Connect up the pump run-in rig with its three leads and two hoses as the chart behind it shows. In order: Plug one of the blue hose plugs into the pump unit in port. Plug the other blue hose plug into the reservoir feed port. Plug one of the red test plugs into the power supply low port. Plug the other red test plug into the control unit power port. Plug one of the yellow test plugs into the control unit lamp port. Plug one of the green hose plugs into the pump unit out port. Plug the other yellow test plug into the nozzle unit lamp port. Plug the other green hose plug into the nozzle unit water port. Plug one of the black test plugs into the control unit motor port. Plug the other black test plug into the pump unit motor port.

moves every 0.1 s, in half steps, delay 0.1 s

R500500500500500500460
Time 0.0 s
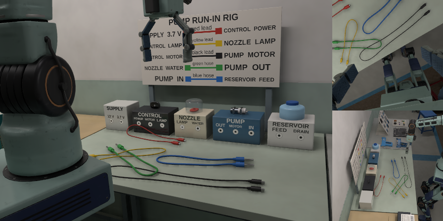C514 R499518457500600501573501432138e448430388

R506506503500500500460
R514514506500502500460
R531528511503508497460
R549546518506516494460
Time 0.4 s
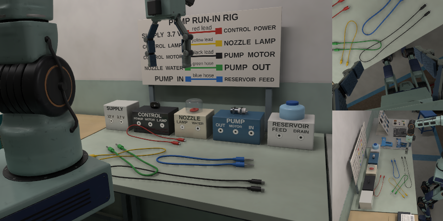C514 R502520458500600501572501431109e448430390

R564562524507528490460
R576574528511540486460
R581580530513548482460
R581580530511550480471
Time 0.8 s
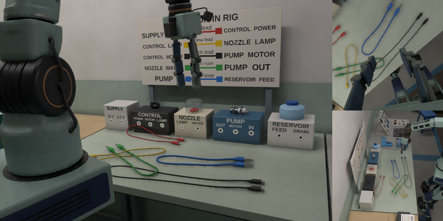C514 R516535463509599506554500416051e453432399

R579582528509550477500
R578584530507548476500
R573586528507548476500
R572588527504550476500
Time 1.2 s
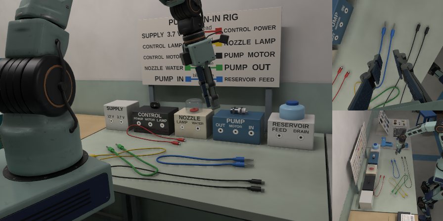C514 R533553469525597505519500402030e458438415

R568590526501546476500
R561594524500542477500
R545586517500532483500
R531576511501518490500
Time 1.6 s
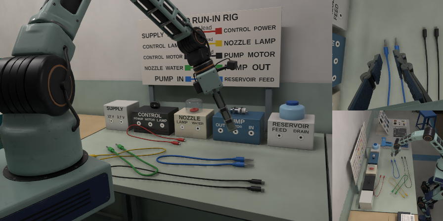C514 R547573474539592493486499401030e460454439

R518556507501506496500
R507538504
R501520501501500499500
hold
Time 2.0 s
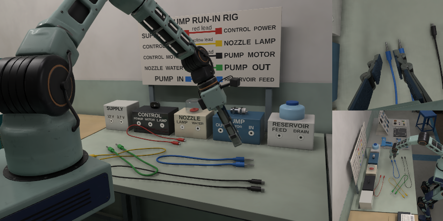C514 R551585476541591491480500402029e463465448

hold
hold
R499502501
R500518503500502500500
R501538504500504500500
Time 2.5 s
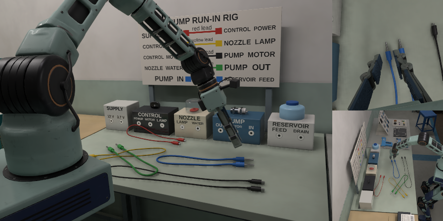C514 R551585476542591492480500402030e463465448

R501554501499506499500
R501558501
R500546503500502500500
R500528500
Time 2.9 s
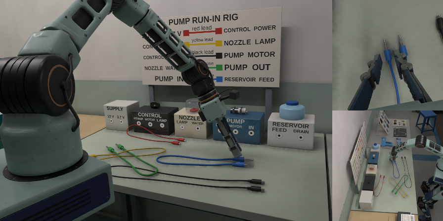C514 R551595476542590490477500403030e464473453

hold
R500502500
R500502500500500500470
hold
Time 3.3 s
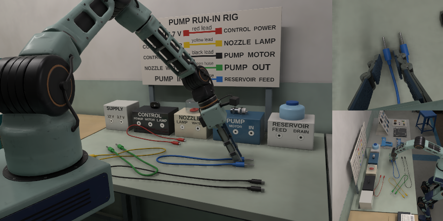C514 R551599476542590490477500403029e465475454

hold
hold
hold
hold
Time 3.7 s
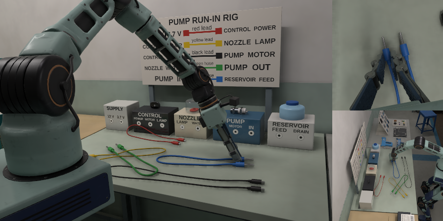C514 R551599476542590490476500403015e465475454

hold
hold
R500486500
R500470500500498500500
R500454503500484500500
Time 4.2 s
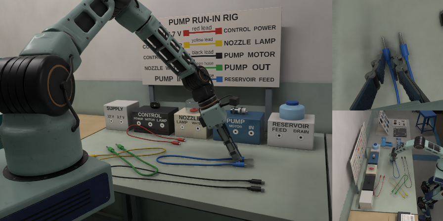C514 R551598476542590490476500403015e465475454

R500448503500468500500
R501450501500450500500
R501458501500438503500
R501464501500434503500
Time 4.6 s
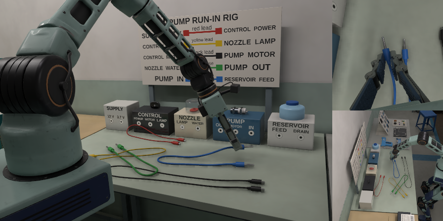C514 R551587477543590500500500400015e466463446

R501466504500430503500
R504476507501430501500
R508488511501430501500
R510508516501432501500
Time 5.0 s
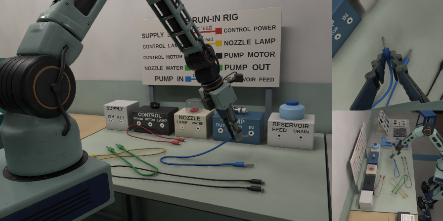C514 R551580477538590520549499413015e479452427

R511520520501436501500
R510524521501444501500
R508522520503456503500
R508522517503472503500
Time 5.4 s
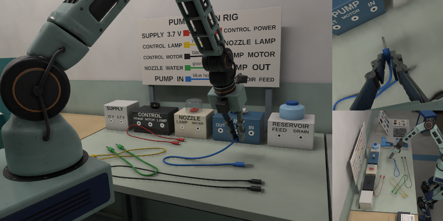C514 R554583481525590535583499444015e499456410

R508520514503488500500
R504512507501496499500
R500504503
hold
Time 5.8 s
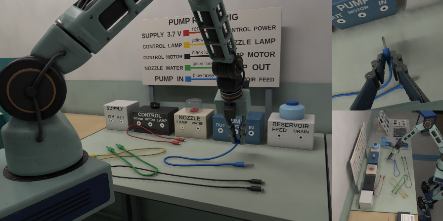C514 R555587484519590539590500456015e506462405

hold
R511502511499500501500
R525504525
R537508537499500501500
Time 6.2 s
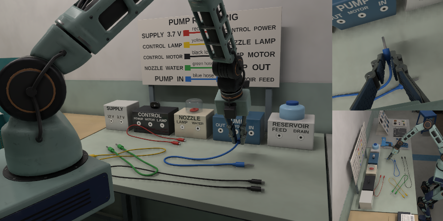C514 R556587485519590539590500456015e507463406

R541508538
R535506535
R527502530
R516500524
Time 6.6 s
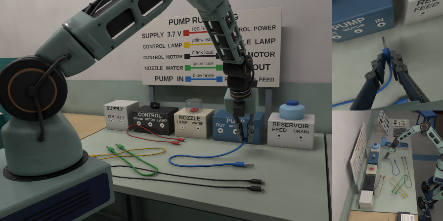C514 R564588493518591538590501456015e511470410

R511500520
R508500517
R510500516
R508500517
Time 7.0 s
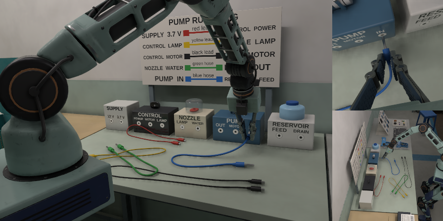C514 R567588497518591538590500456015e512474413

R510500518
R511500520
R511500523
R513500527
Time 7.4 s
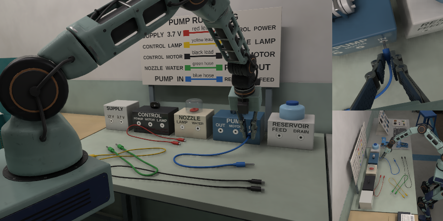C514 R569588501518591538590501457015e512477416

R513500527
R517498531501500499500
R520498537
R518496535
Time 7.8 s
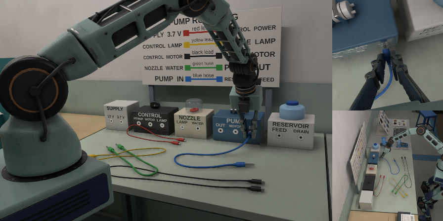C514 R570589503516592535590501456015e513480419

R510498518
hold
hold
R504496507
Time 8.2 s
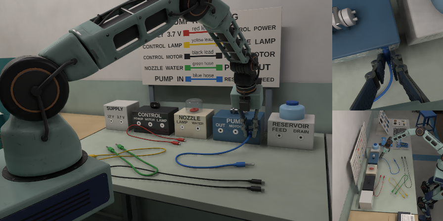C514 R571589505517592536590501456015e513482420

R501496499
R500496497
hold
R500496497501500499500
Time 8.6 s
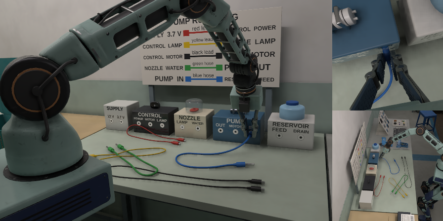C514 R571589505518591537590500456015e513480419

hold
hold
R500496497500500500515
hold
hold
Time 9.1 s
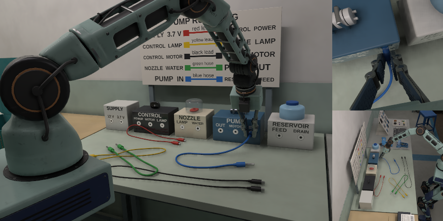C514 R571589505518591538590500456015e513480419

hold
hold
hold
hold
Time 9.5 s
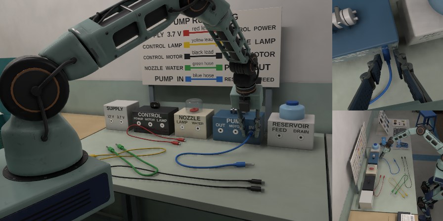C514 R571588505518591538590500456030e512479418

R497488497
R493474487500502500500
R484454470500510500500
R476444453500522500500
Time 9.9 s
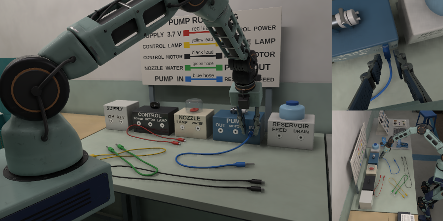C514 R570585503519591538589500455030e512477417

R470450442500542500500
R468464439499558501500
R465476439497566500500
R462486436497568500500
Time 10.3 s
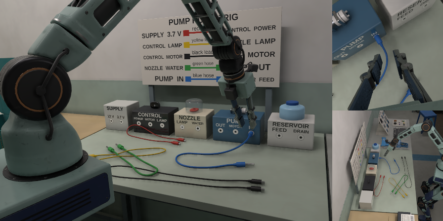C514 R563575490530591529569500427030e498460417

R462498436499568499500
R462512436499570499500
R463524441497568500500
R468532448497564500500
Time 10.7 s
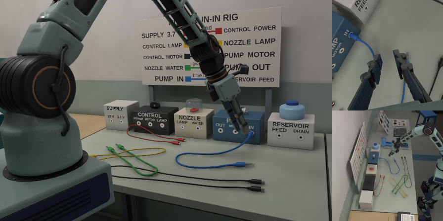C514 R555576477541591511525501403030e477452428

R473538453497554500500
R477536463499542499500
R483530472499526499500
R487522482497512500500
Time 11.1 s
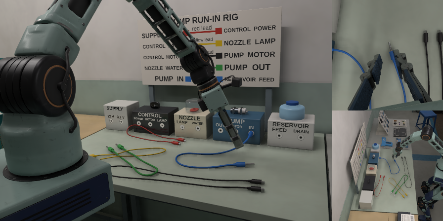C514 R549583467542591496488501401030e467457439

R493512490
hold
hold
hold
R504518501500494500500
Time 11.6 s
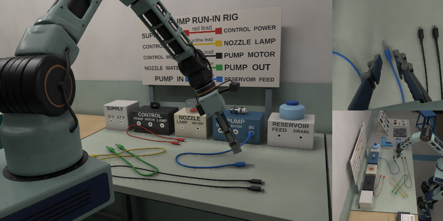C514 R548585465542591493485500401030e466458441

R508538500501490499500
R507552499501488499500
R503556500500490500500
R501544501500494500500
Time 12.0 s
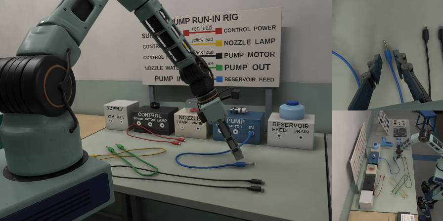C514 R549592465542590496491500400030e469462443

R501528501
R500512500
hold
hold
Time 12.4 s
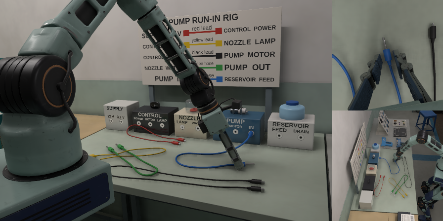C514 R549599466543590497494500400030e471466446

R499504499499500501470
hold
hold
hold
